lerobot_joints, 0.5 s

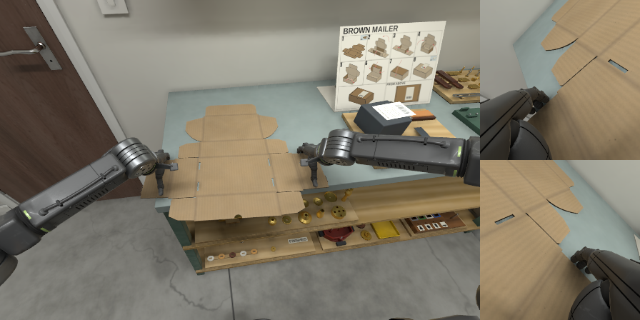R joints 84 60 -111 104 46 -48 67, 535 -276 1, -6 0 -100, 100 -1 -6, 81, tips 12 -31 89, 18 110 89, 4 111 91, -11 111 87, -26 105 70. L joints 52 40 -66 98 36 -71 54, 563 163 1, -7 0 -100, -100 2 7, 81, tips 13 31 89, 17 -110 89, 4 -111 90, -11 -111 88, -26 -106 69. Torso joints 677. Base. Head -8 49. Camera 131 -11 544, 65 -9 -75, -13 -99 0
{"right_j1.pos": 84.1, "right_j2.pos": 59.7, "right_j3.pos": -110.5, "right_j4.pos": 104.3, "right_j5.pos": 46.2, "right_j6.pos": -47.7, "right_j7.pos": 67.2, "right_grip.pos": 100, "right_thumb_x.pos": 12.4, "right_thumb_y.pos": -31.2, "right_thumb_z.pos": 89.1, "right_index_x.pos": 17.8, "right_index_y.pos": 110.2, "right_index_z.pos": 89.4, "right_middle_x.pos": 3.6, "right_middle_y.pos": 110.7, "right_middle_z.pos": 90.9, "right_ring_x.pos": -10.7, "right_ring_y.pos": 111.3, "right_ring_z.pos": 87.4, "right_little_x.pos": -26.1, "right_little_y.pos": 105.4, "right_little_z.pos": 69.5, "left_j1.pos": 51.8, "left_j2.pos": 40.3, "left_j3.pos": -65.5, "left_j4.pos": 98.2, "left_j5.pos": 35.5, "left_j6.pos": -71.1, "left_j7.pos": 54.2, "left_grip.pos": 100, "left_thumb_x.pos": 12.9, "left_thumb_y.pos": 31.5, "left_thumb_z.pos": 88.9, "left_index_x.pos": 17.5, "left_index_y.pos": -110.0, "left_index_z.pos": 89.3, "left_middle_x.pos": 3.8, "left_middle_y.pos": -111.0, "left_middle_z.pos": 90.1, "left_ring_x.pos": -10.7, "left_ring_y.pos": -110.8, "left_ring_z.pos": 88.1, "left_little_x.pos": -26.0, "left_little_y.pos": -105.6, "left_little_z.pos": 69.3, "t1.pos": 676.7, "forward.pos": 0.0, "left.pos": 0.0, "turn_left.pos": 0.0, "pan.pos": -7.7, "tilt.pos": 48.7}

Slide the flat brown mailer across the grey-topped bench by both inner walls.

{"right_j1.pos": 83.9, "right_j2.pos": 64.0, "right_j3.pos": -111.2, "right_j4.pos": 109.6, "right_j5.pos": 45.2, "right_j6.pos": -48.0, "right_j7.pos": 66.6, "right_grip.pos": 100, "right_thumb_x.pos": 12.4, "right_thumb_y.pos": -31.4, "right_thumb_z.pos": 89.0, "right_index_x.pos": 17.6, "right_index_y.pos": 110.3, "right_index_z.pos": 89.9, "right_middle_x.pos": 3.6, "right_middle_y.pos": 106.8, "right_middle_z.pos": 92.8, "right_ring_x.pos": -10.6, "right_ring_y.pos": 111.0, "right_ring_z.pos": 87.7, "right_little_x.pos": -26.2, "right_little_y.pos": 105.2, "right_little_z.pos": 69.5, "left_j1.pos": 52.5, "left_j2.pos": 46.1, "left_j3.pos": -72.8, "left_j4.pos": 112.4, "left_j5.pos": 33.2, "left_j6.pos": -75.5, "left_j7.pos": 67.0, "left_grip.pos": 100, "left_thumb_x.pos": 13.0, "left_thumb_y.pos": 31.7, "left_thumb_z.pos": 88.7, "left_index_x.pos": 17.4, "left_index_y.pos": -110.2, "left_index_z.pos": 89.1, "left_middle_x.pos": 4.1, "left_middle_y.pos": -107.9, "left_middle_z.pos": 91.9, "left_ring_x.pos": -10.6, "left_ring_y.pos": -110.3, "left_ring_z.pos": 88.7, "left_little_x.pos": -26.4, "left_little_y.pos": -105.7, "left_little_z.pos": 69.0, "t1.pos": 676.5, "forward.pos": 0.0, "left.pos": 0.0, "turn_left.pos": 0.0, "pan.pos": -7.7, "tilt.pos": 48.7}
